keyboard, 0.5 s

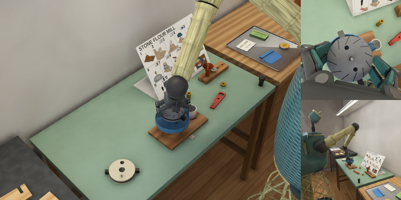R 62 1154 1156, -5 92 38, 99 0 13, 109. Base. Camera 1299, -2 69 73, 100 3 0

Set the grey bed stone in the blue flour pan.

> f12 w1 x13
